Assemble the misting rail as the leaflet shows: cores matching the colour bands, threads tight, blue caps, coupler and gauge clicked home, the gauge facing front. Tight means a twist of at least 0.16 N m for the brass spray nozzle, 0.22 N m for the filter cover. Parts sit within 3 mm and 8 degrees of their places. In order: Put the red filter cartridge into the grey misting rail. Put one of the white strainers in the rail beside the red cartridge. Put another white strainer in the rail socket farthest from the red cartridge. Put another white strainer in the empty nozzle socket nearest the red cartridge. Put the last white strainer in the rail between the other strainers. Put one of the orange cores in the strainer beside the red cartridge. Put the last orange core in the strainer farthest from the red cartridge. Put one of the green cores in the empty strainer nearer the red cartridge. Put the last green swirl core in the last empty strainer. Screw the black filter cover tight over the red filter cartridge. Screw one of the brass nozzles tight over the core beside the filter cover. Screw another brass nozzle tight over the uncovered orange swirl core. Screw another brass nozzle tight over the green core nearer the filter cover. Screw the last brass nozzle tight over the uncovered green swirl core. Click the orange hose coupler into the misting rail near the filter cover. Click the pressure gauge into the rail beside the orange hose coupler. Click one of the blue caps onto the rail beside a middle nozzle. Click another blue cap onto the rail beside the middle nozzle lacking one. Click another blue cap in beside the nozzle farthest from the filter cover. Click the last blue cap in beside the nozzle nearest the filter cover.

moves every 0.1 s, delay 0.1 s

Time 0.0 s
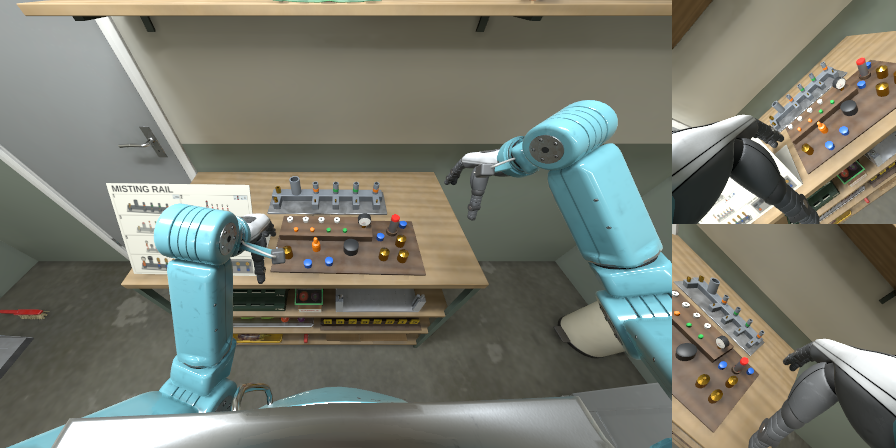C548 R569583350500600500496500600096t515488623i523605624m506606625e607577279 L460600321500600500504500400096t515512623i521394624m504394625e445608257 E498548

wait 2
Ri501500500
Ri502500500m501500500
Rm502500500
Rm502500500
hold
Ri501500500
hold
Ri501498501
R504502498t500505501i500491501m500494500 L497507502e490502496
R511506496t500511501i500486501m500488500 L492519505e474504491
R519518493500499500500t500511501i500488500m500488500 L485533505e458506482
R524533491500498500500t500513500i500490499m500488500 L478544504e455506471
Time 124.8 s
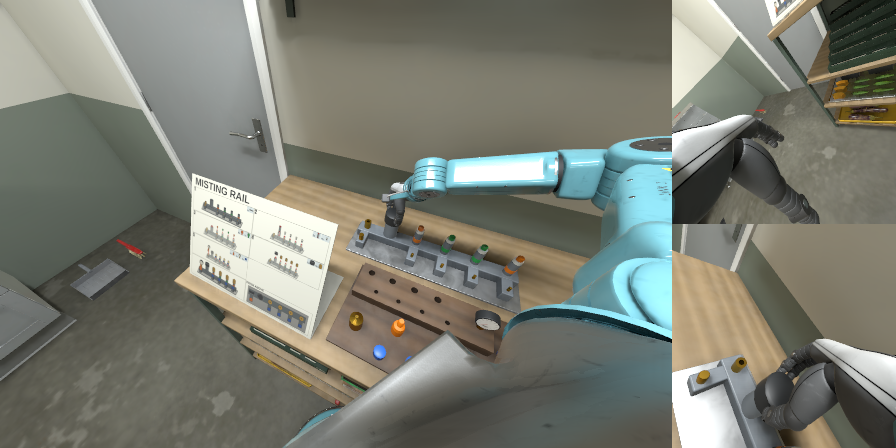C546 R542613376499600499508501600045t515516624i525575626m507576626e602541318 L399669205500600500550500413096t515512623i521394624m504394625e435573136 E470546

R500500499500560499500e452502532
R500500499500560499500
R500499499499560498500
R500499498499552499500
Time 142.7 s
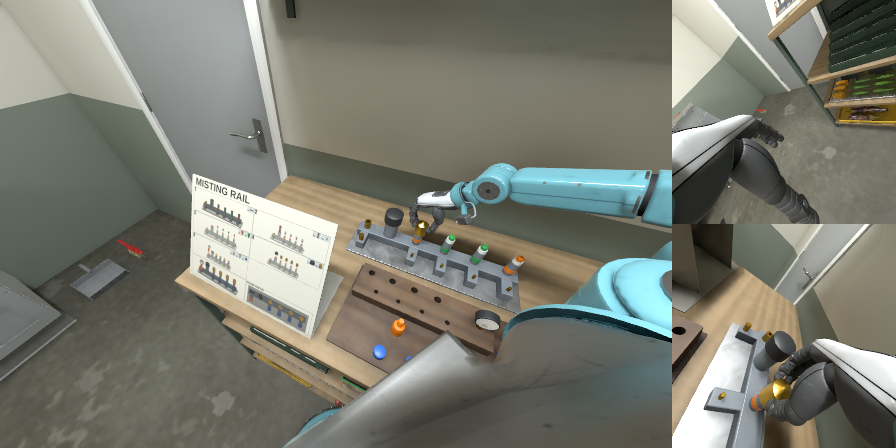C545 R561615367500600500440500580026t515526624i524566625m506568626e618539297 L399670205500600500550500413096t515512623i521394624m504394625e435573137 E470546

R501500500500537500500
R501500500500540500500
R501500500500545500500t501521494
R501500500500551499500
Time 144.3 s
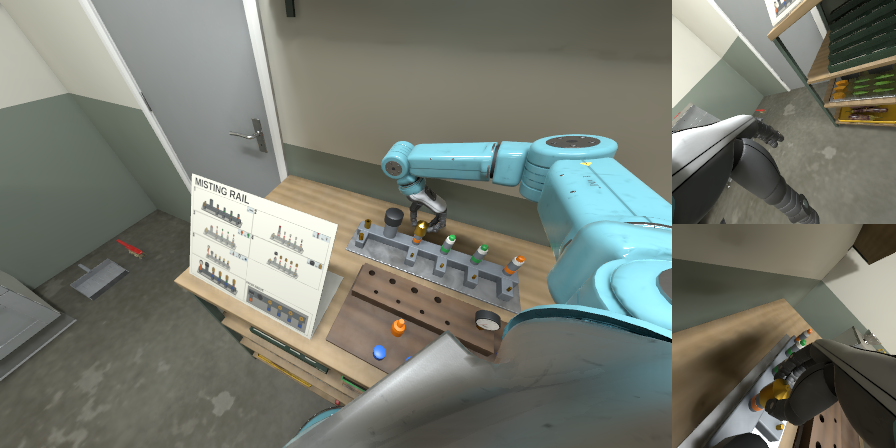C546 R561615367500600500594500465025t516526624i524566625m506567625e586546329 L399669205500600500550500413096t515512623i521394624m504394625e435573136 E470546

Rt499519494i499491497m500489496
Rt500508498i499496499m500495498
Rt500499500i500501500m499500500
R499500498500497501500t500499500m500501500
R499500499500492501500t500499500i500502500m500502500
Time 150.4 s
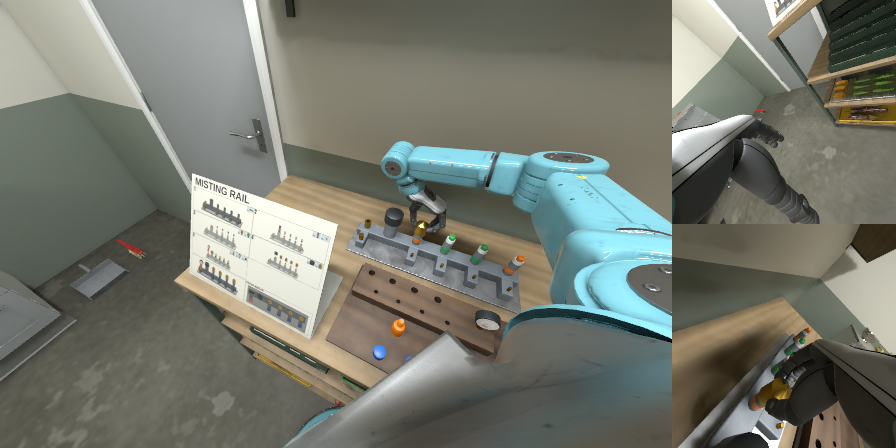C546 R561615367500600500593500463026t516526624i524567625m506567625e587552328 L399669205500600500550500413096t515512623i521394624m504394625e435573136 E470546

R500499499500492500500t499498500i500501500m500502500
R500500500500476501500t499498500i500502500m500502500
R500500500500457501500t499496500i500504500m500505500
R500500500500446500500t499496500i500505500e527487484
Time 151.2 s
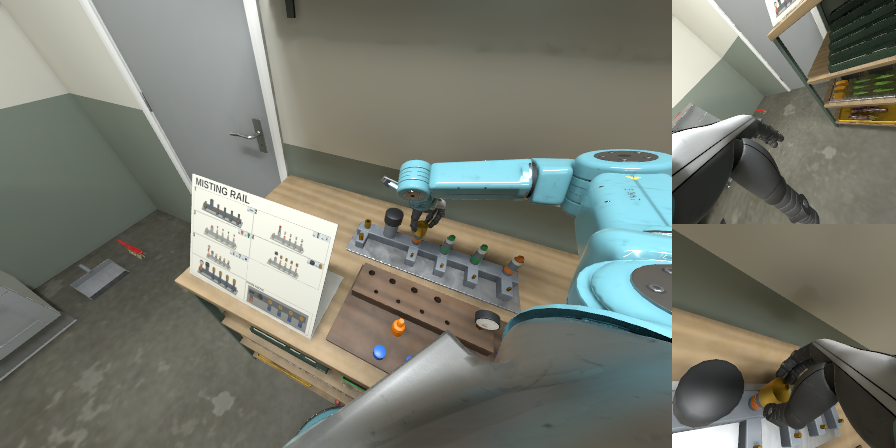C545 R561616367500600500589500546039t515520624i524574625m506573626e601546319 L399669205500600500550500413096t515512623i521394624m504394625e435573136 E470546

R500500500500443501500
R501500500500444501500
R501500499500446501500
R501499500500453501500
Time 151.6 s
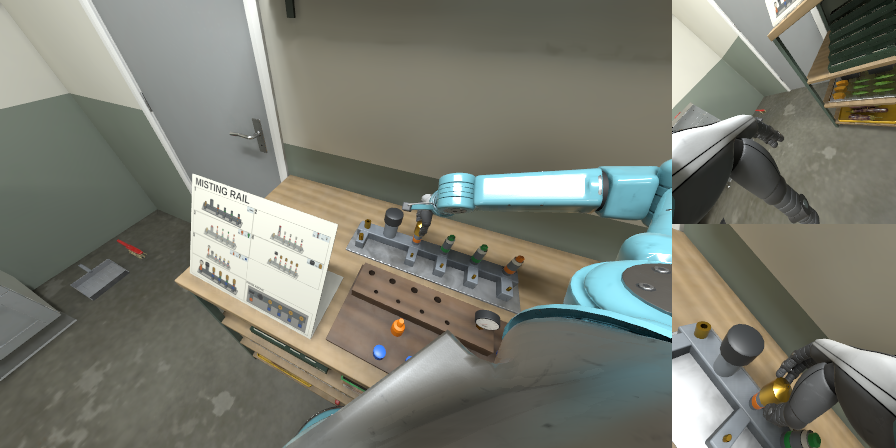C545 R561616367501600499516501599039t515520624i524574625m506573626e614540305 L399669205500600500550500413096t515512623i521394624m504394625e435573136 E470546

R501499501500461501500
R501500501500467501500
R501500501500469501500e500492500 Le499500500
R501499501500471501500
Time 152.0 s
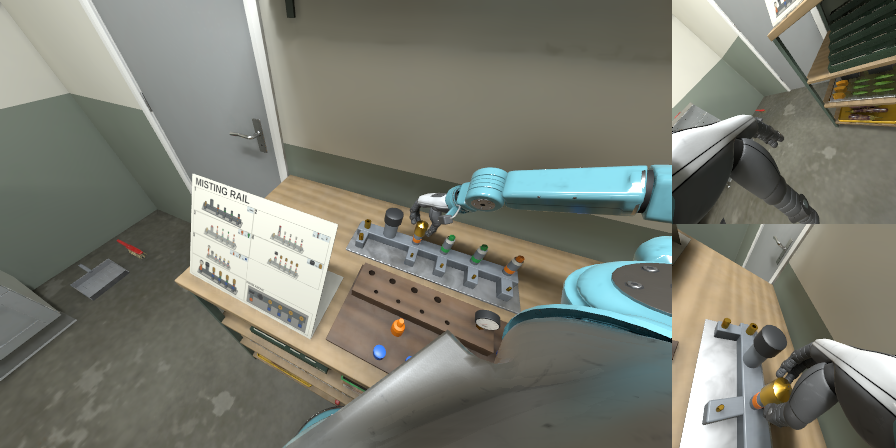C545 R561616366501600499457501590039t515520624i524574625m506573626e618536298 L399669205500600500550500413096t515512623i521394624m504394625e435573136 E470546

R501500502500473500500
R500499502501473500500
R499500500500474501500
R499500500500482501500
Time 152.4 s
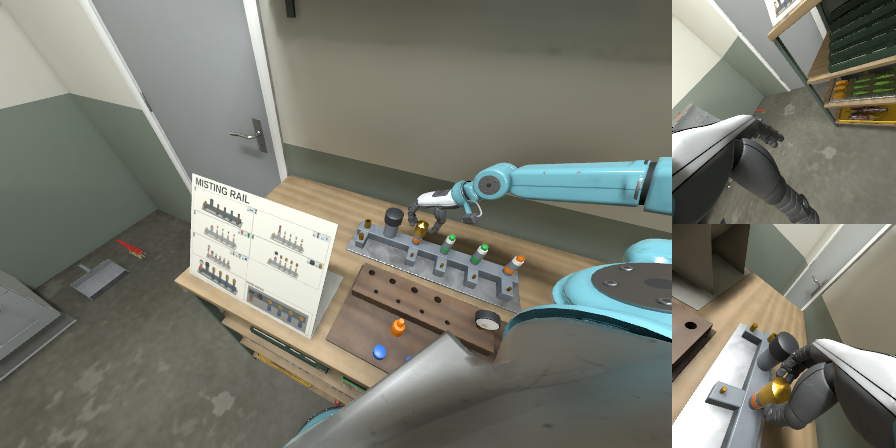C545 R562615367501600500425501566039t515520624i524574625m506573626e617535300 L399669205500600500550500413096t515512623i521394624m504394625e434573136 E470546

hold
R500500499
hold
Rt500503500i500498500m500497500
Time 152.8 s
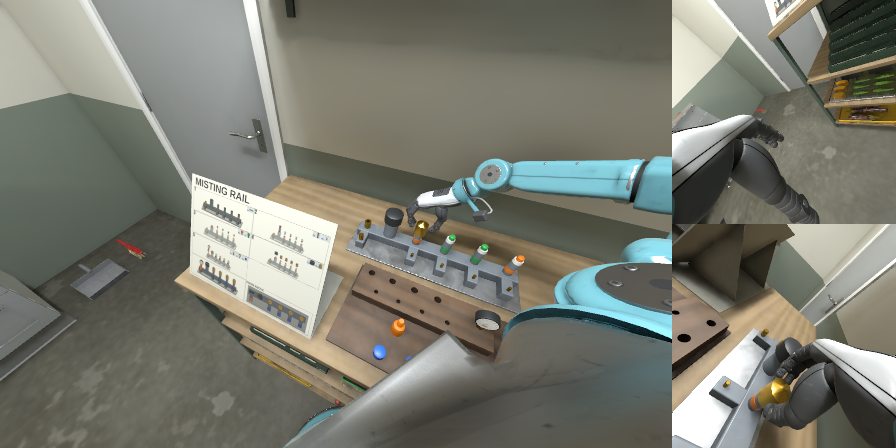C545 R561615367500600500415500553039t515520624i524574625m506573626e616536301 L399669205500600500550500413096t515512623i521394624m504394625e434573136 E470546

R500500500t500505500i500495500m500495500
Rm500495500
R500500500500501500500t500504500i500495500m500495500
Rt500501500i500495500m500495500
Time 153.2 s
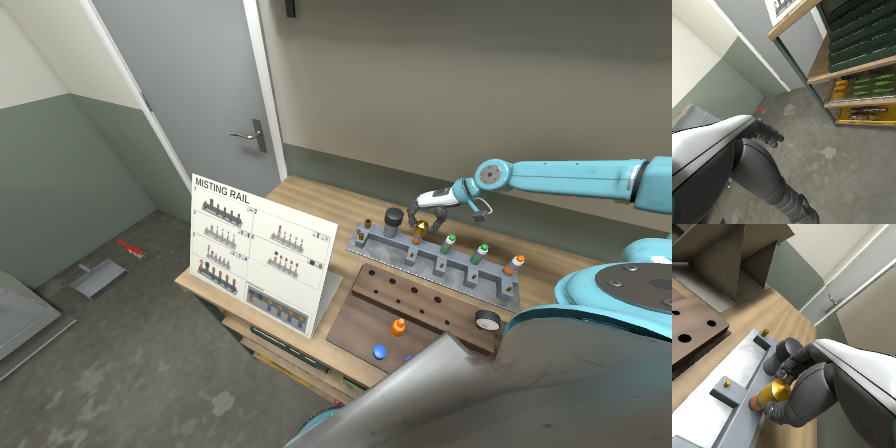C545 R561615367500600500415500553033t515523624i524571625m506570626e616536301 L399669205500600500550500413096t515512623i521394624m504394625e434573136 E470546

R500500500500501500500t500499500i500495500m500499500
R500500500500502500500t500503500i499499500m500498499
R501500499500510500500t501513497i499496498m500494497
R501501499500518500500t502518496i499494498m500492497
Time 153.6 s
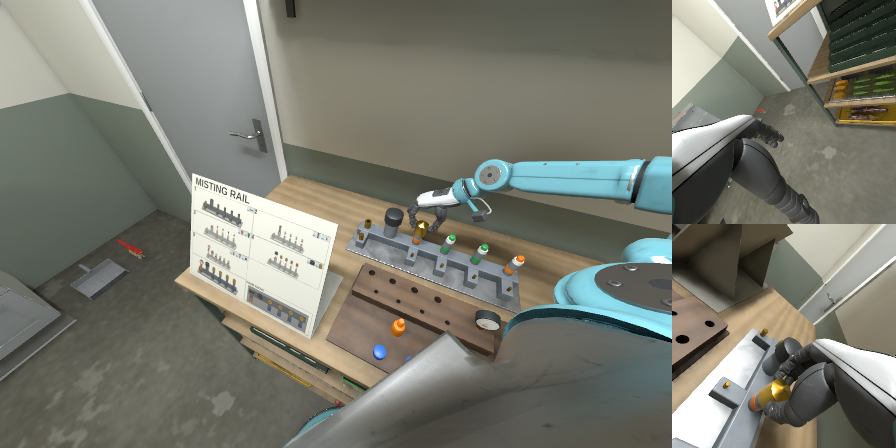C545 R561615367500600500416500555030t515523624i524567626m506568626e616536301 L399669205500600500550500413096t515512623i521394624m504394625e434573136 E470546

R500500500500524500500i499493498
R500500500500526500500i499492498m500490497
R500500500500526500500t502517496i499491498
R500500500500527500500t502520494i498490497m499488495
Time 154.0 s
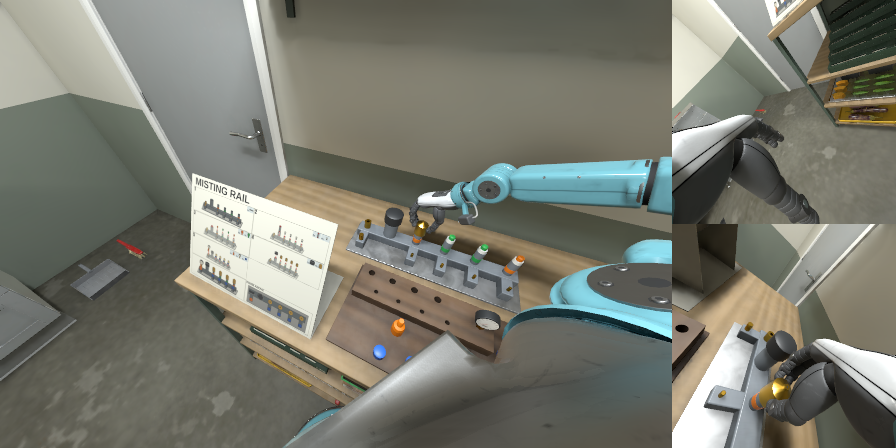C545 R561615367500600500437500578027t515526624i524568625m507568625e617534299 L399669205500600500550500413096t515512623i521394624m504394625e434573136 E470546

R500500499500531500500t502521493i498489497
R500500500500537500500
R500500500500541500500
R500500500500547500500
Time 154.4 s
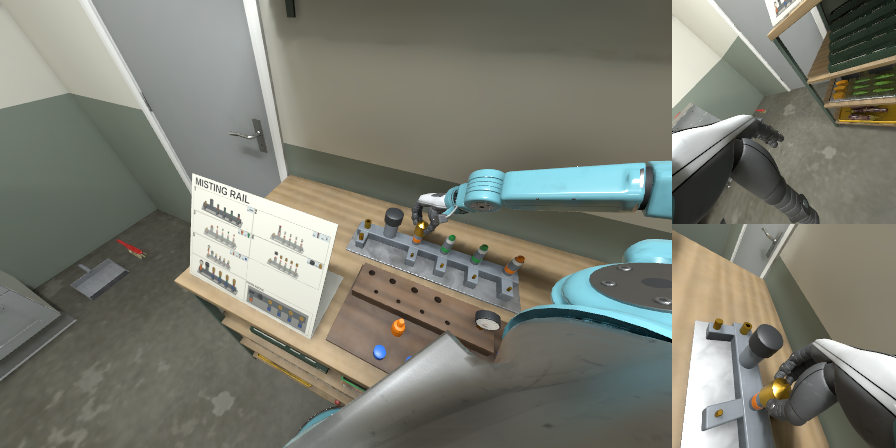C545 R561615366500600500477500597026t515526624i524567625m506567625e617535300 L399669205500600500550500413096t515512623i521394624m504394625e434573136 E470546

R500500500500552500500
R500500500500554500500
R500500500500554499500
R500500500500555499500e468523532
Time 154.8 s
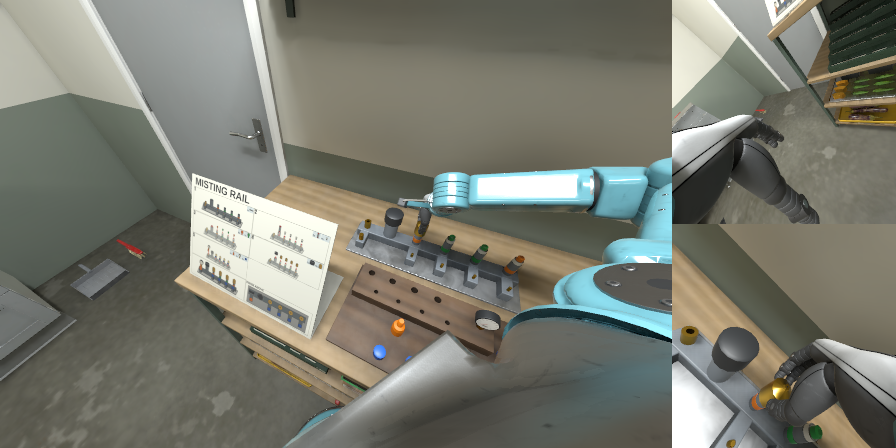C545 R561616367499600500538500593026t515526624i524567625m506567625e610544309 L399669205500600500550500413096t515512623i521394624m504394625e434573136 E470546

R500500500499555499500
R500499500499554500500
R500500499500554500500
R500500499500554499500e471506519
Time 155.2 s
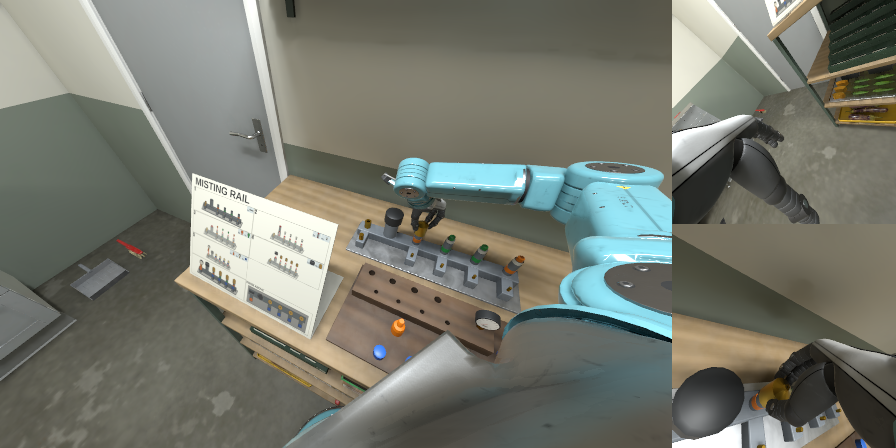C545 R561616367500600500593500538026t515526624i524567625m506567625e597552321 L399669205500600500550500413096t515512623i521394624m504394625e434573136 E470546

R499500499499549499500e475495517
R499499499500529500500
R499499499500510500500
hold
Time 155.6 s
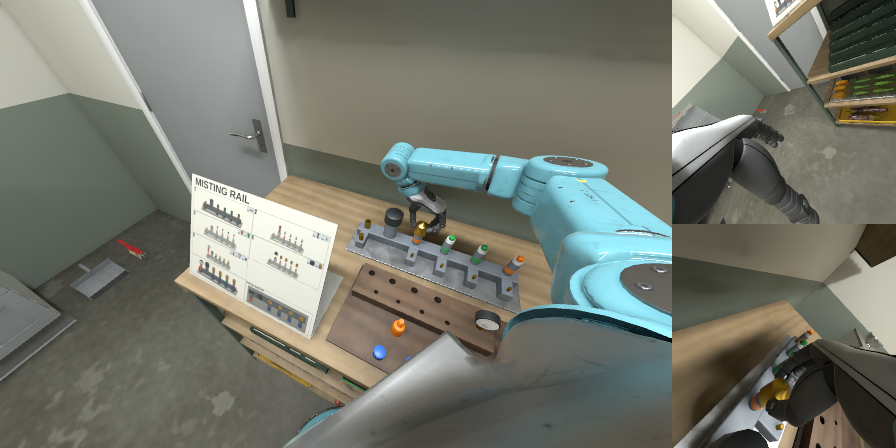C546 R561616367500600500594500467026t515526624i524567625m506567625e587553327 L399669205500600500550500413096t515512623i521394624m504394625e434573136 E470546

hold
Rt501515496i499492498m500492498
Rt500504499i500498499m500498499
R500499499500496500500t500499500i500501500m500501500
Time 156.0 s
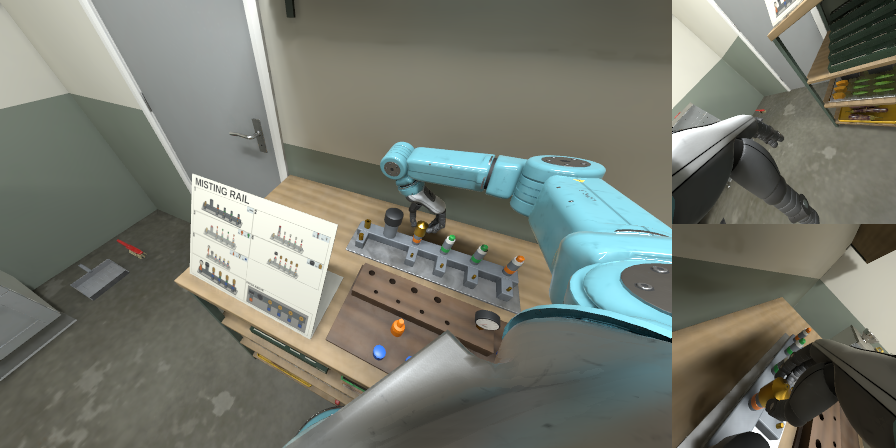C546 R561616367500600500593500463026t516526624i524567625m506567625e587553327 L399669205500600500550500413096t515512623i521394624m504394625e434573136 E470546

R500500499500490500500t500499500i500501500
R500500500500472501500t500498500i500502500m500502500
R500500500500454501500t500498500i500502500m500503500
R500500500501444500500t500496500i500503500m500504500
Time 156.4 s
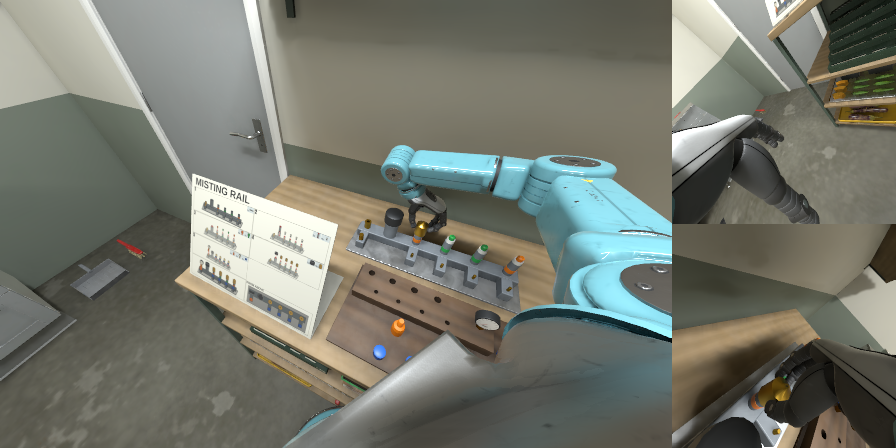C545 R561616367500600500600500490031t516524624i524570625m506569625e589553326 L399670205500600500550500413096t515512623i521394624m504394625e434573136 E470546

R500500500501443500500
R500500499500443500500t499498500m500502500
R501500499499444500500i500501500m500502500
R501500500500444501500
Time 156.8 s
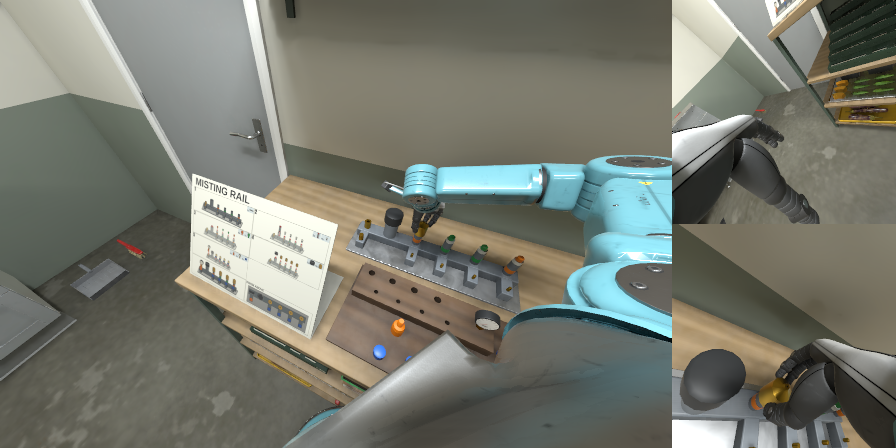C545 R561616367500600500581500559037t516521624i524572625m506573625e602548318 L399670205500600500550500413096t515512623i521394624m504394625e434573136 E470546

R500500500500443501500i500501500
R500500500500443501500
R501500500500445501500t500499501
R501499501500454501500
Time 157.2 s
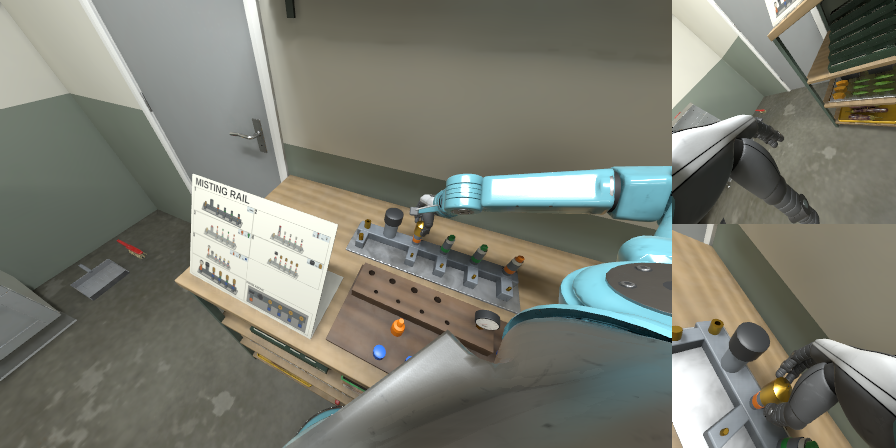C545 R561616366501600499501501600038t515520624i524573625m506574625e614539304 L399670205500600500550500413096t515512623i521394624m504394625e434573137 E470546

R501499501500464501500
R501499501500469501500
R501500501500470501500
R501499501500472501500
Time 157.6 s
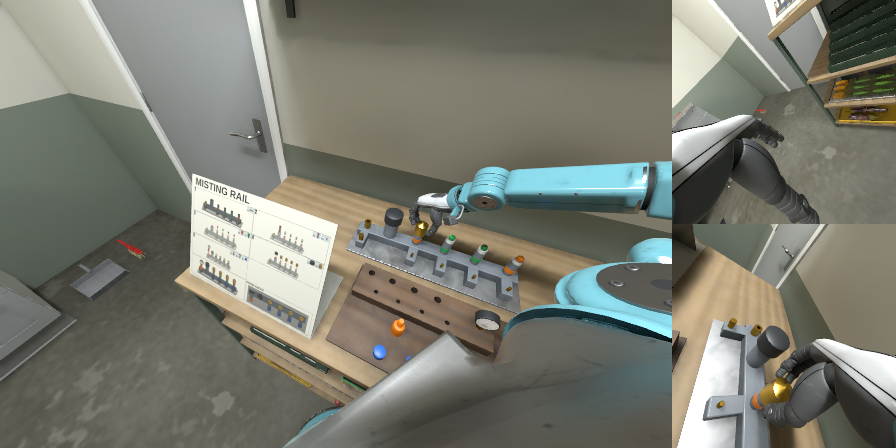C545 R561616366501600499455501589039t515519625i524574625m506574625e617535299 L399670205500600500550500413096t515512623i521394624m504394625e434573136 E470546

R500500501500473500500
R500500501500473500500
R499500501500475500500
R499500500500484501500
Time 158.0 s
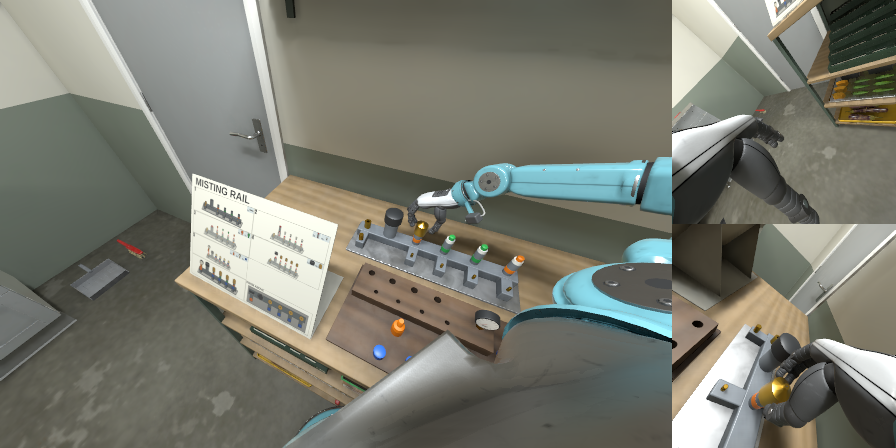C545 R562616367501600500421501561039t515519625i524574625m506574625e617535300 L399669205500600500550500413096t515512623i521394624m504394625e434573136 E470546

hold
hold
R500500499
Rt500504500i500497500m501497500
Rt500506500i500495500m501495500
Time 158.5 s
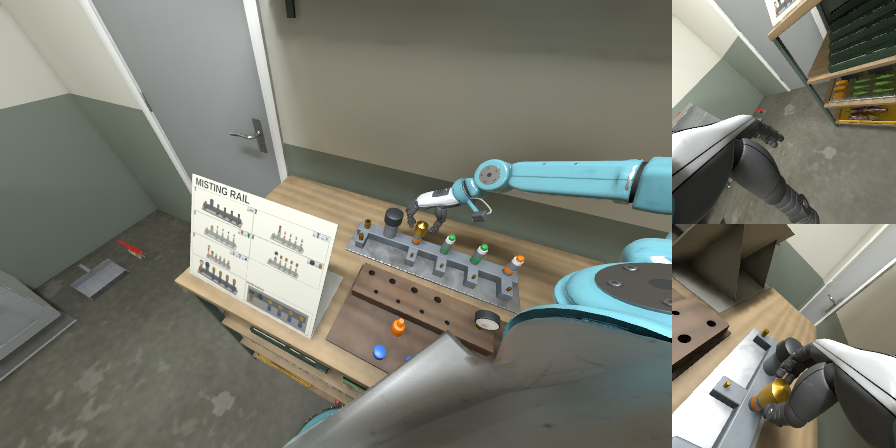C545 R561616367500600500415500553039t515519625i524574625m506574625e616537301 L399669205500600500550500413096t515512623i521394624m504394625e434573136 E470546

Rt500506500
Rt500506500i500495500m500495500
R500500500501501500500t500501500i500495500m500495500
Ri500495500m499500500
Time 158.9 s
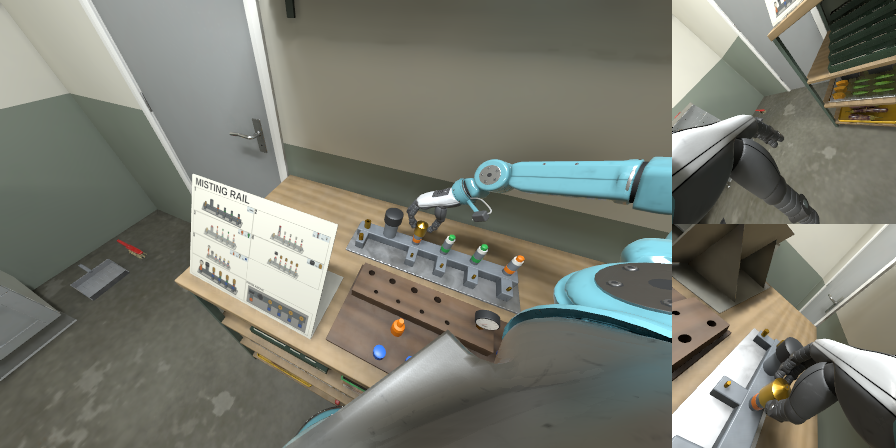C545 R561616367500600500416500554029t515524625i524568625m507569625e616536301 L399669205500600500550500413096t515512623i521394624m504394625e434573136 E470546

R500500500500503500500t500507498i499498499m500498499
R501500500499511500500t501517496i499495499m499494498
R501500500500519499500t502525492i498491497m500490496
R500500500500524499500t503525492i498489497m499488496
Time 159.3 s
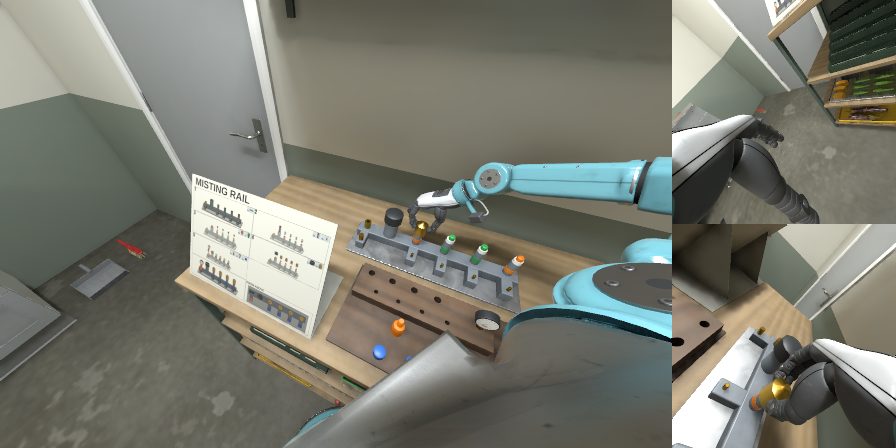C545 R561616367500600499422500563027t515526624i524567626m506569625e616536300 L399669205500600500550500413096t515512623i521394624m504394625e434573136 E470546

R499500500500526500500i498488496
R500500500500526501500m499487496
R500500500500527501500
R500500500500532500500
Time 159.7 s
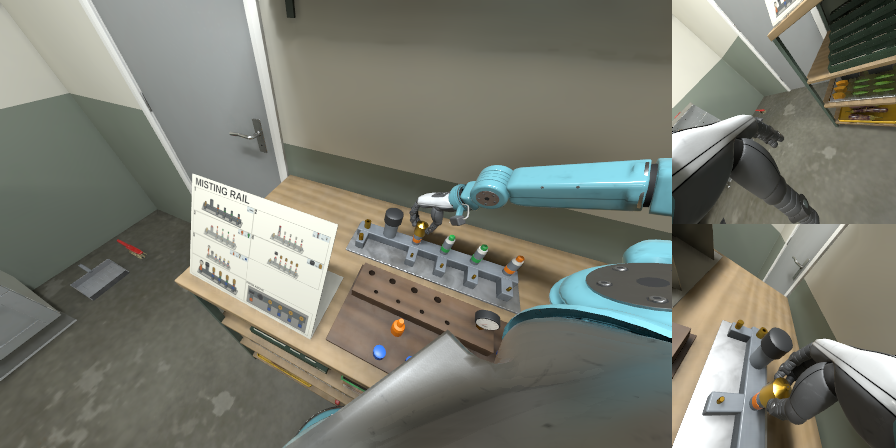C545 R561616366500600500445500584025t514527624i524567625m506568625e617534299 L399669205500600500550500413096t515512623i521394624m504394625e434573136 E470546

R500500501500537500500
R500500501500542500500
R500500501500547500500
R500500501500552500500
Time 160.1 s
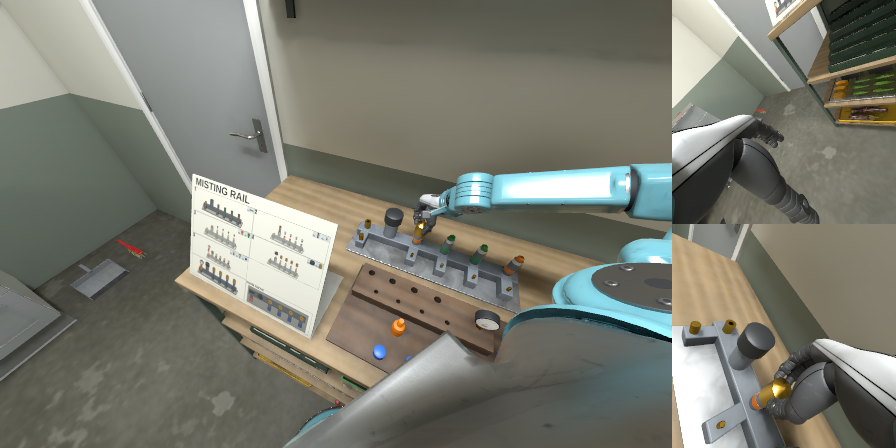C545 R561616367500600499502501600025t515527624i524567625m505568625e616537302 L399670205500600500550500413096t515512623i521394624m504394625e434573137 E470546

R500500501500554499500
R500500500500555499500
R500500500500555500500e468523531
R500500500500554500500
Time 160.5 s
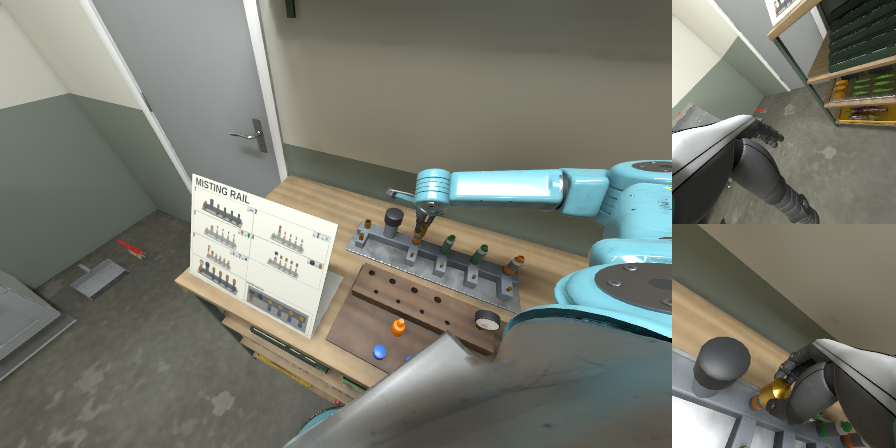C545 R561616367500600500565500576025t515527624i524567625m505568625e607547313 L399669205500600500550500413096t515512623i521394624m504394625e434573136 E470546

R500500500499554499500
R500500500499554499500
R500500499499554500500e471504519
R500500499500548500500e478493516
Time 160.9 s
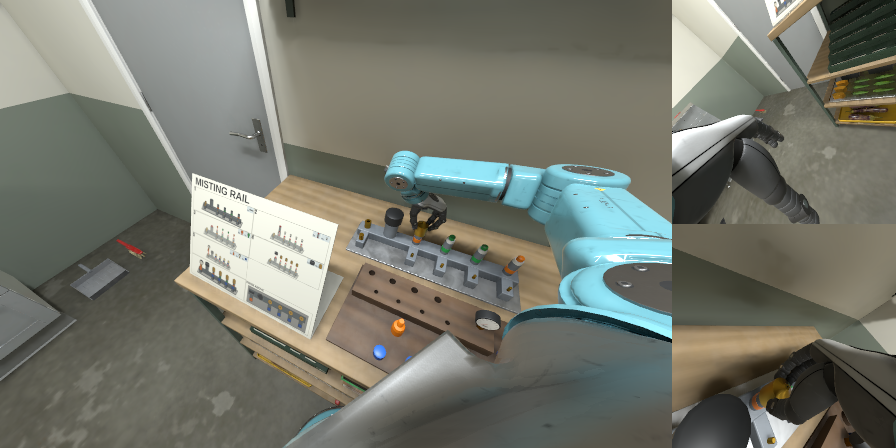C545 R561616367500600500600500508025t515527624i524567625m505568625e593555323 L399669205500600500550500413096t515512623i521394624m504394625e434573136 E470546

R500499499500528499500
hold
hold
Rt501521493i498489497m500490496
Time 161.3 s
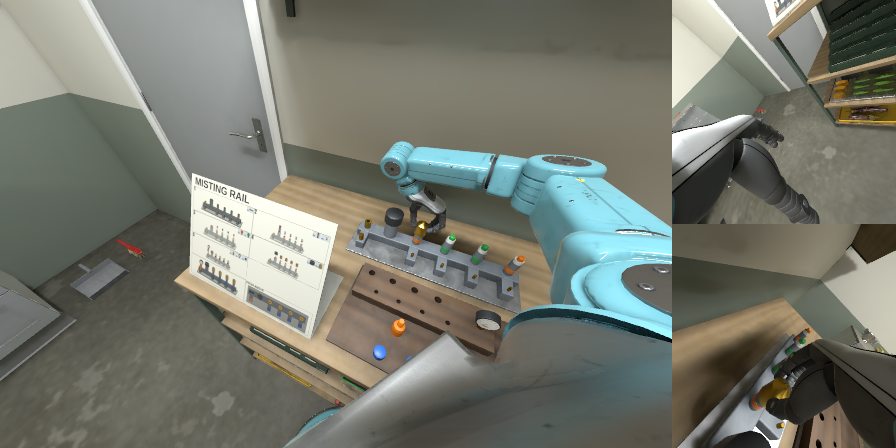C546 R561616367500600500593500464025t515527624i524567625m505567625e587553327 L399669205500600500550500413096t515512623i521394624m504394625e434572136 E470546

Rt500510498i499495499m500495498
R500500499500496501500t500499500i500501500m500501500
R500500499500490501500i500501500
R500500499500472500500t500499500i500502500m500502500
R500500500500454500500t499498500i500502500m500502500
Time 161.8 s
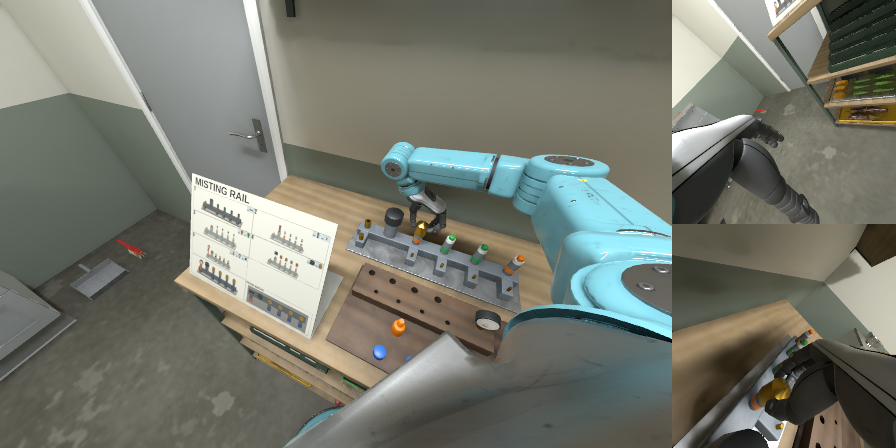C545 R561616367500600500595500469029t516525625i525568625m505569626e588553327 L399669205500600500550500413096t515512623i521394624m504394625e434572136 E470546

R500500500500445500500t499497500i500503500m500504500
R500500500500443500500t499494500i500505500m500504500
R500500499500443500500t500496500i499503500m501503500
R500500499500444501500
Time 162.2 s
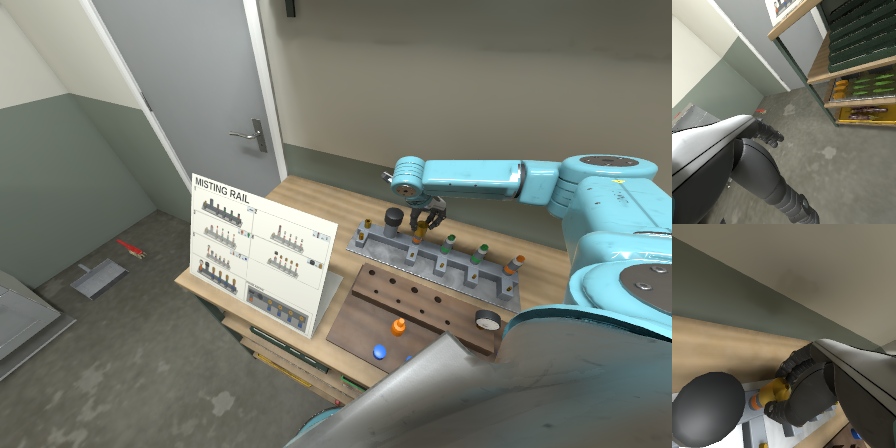C545 R561616367500600500591500541035t515522625i525572625m505572626e598549321 L399669205500600500550500413096t515512623i521394624m504394625e434572136 E470546

R500500500500444501500
R500499500500443501500
R501500500500443501500
R501500500500445501500
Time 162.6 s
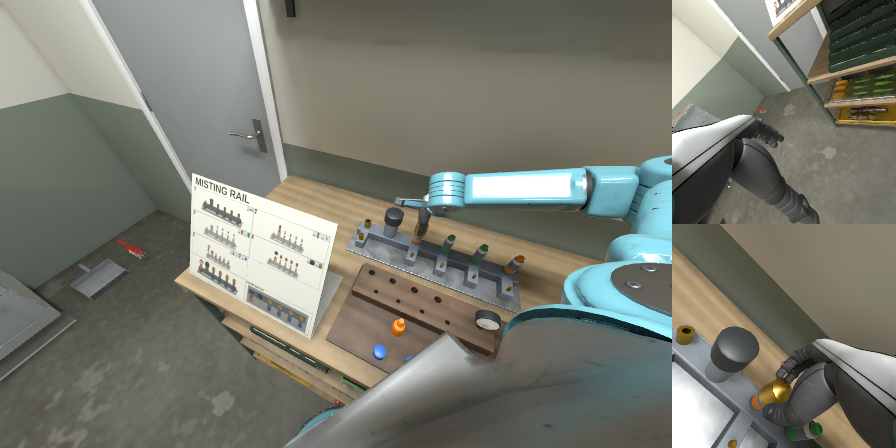C545 R561616367501600499532500595039t515520625i524574625m506574626e612542307 L399669205500600500550500413096t515512623i521394624m504394625e434572136 E470546

R501499500500454501500
R501499501500464502500
R501499501500469502500
R501500501500470501500e499493500
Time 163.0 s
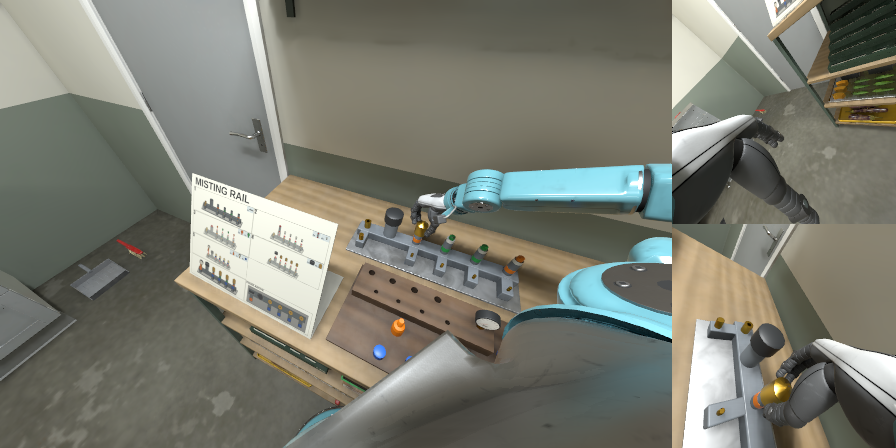C545 R561616366501600499465501594039t515520625i524574625m506574626e617535299 L399669205500600500550500413096t515512623i521394624m504394625e434572136 E470546

R501500502501472500500
R500500502501473500500
R500500501500474500500
R500499500500475500500
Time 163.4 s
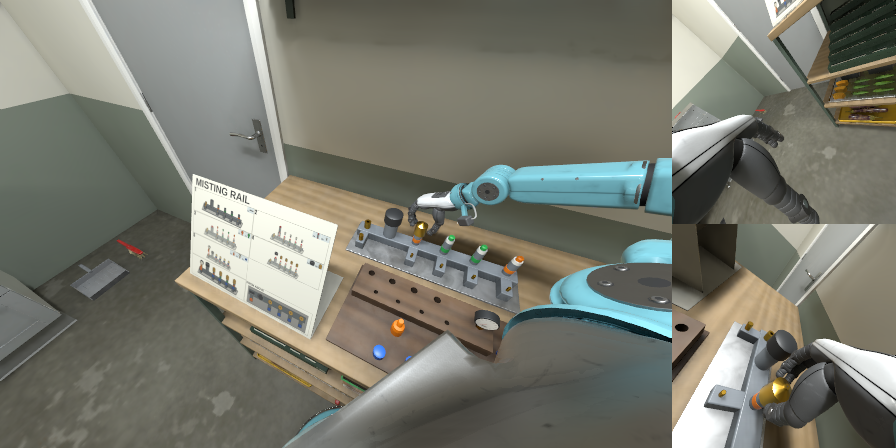C545 R561616367500600500430500572039t515520625i524574625m506574626e617535300 L399670205500600500550500413096t515512623i521394624m504394625e434573137 E470546

R499499499500483501500
hold
R499500500500499500500
hold
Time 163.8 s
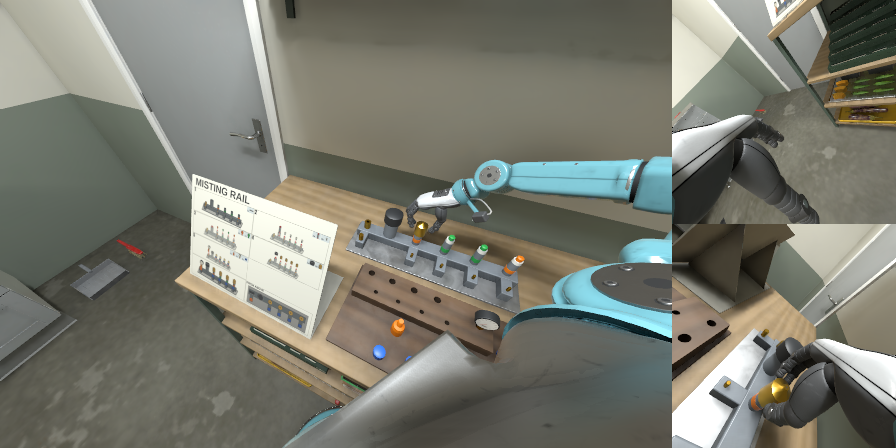C545 R561616367500600500415500553039t515520625i524574625m506574626e616536301 L399670205500600500550500413096t515512623i521394624m504394625e434573137 E470546

hold
Rt500504500i500497500m500497500
Rt500507500i500495500m500494500
R500500500500501500500
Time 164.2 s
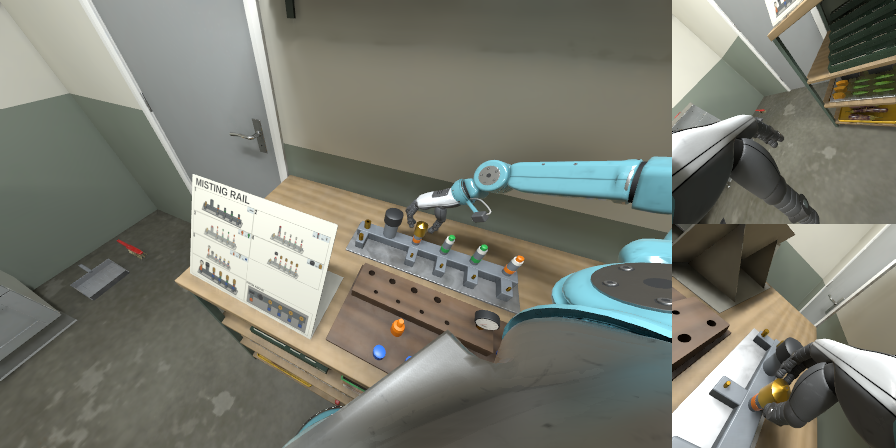C545 R561616367500600500415500553036t515521625i524572625m506573626e616536301 L399670205500600500550500413096t515512623i521394624m504394625e434573137 E470546

Rt500506500i500495500m500494500
R500500500500501500500t500500499i500495500m500494500
R500500500500503500500i500495500m500499499
R501501500500511500500t501510498i500497499m500496498
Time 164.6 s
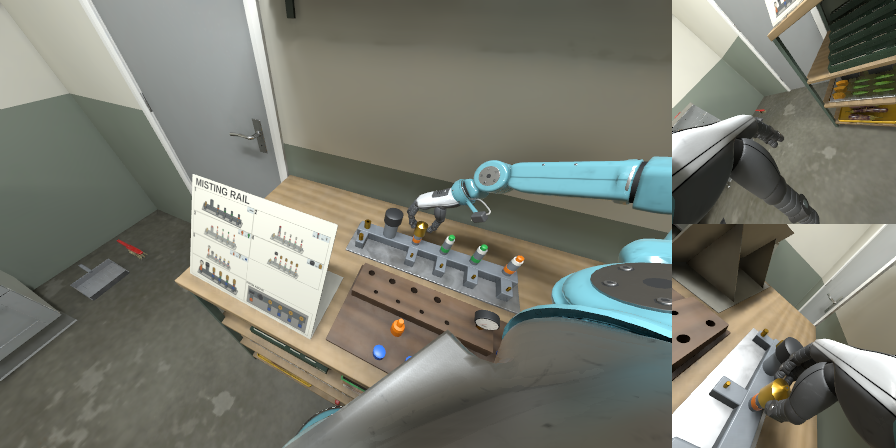C545 R561616367500600500416500554029t515523625i524567626m506567626e616536301 L399670205500600500550500413096t515512623i521394624m504394625e434573137 E470546

R501501499500519499500t502521495i499494498m500493496
R501500499500524499500t502524494i499492498m499490497
R500500500500525500500t502519495i498492498m499491497
R499500500500526501500i498491498m499490497
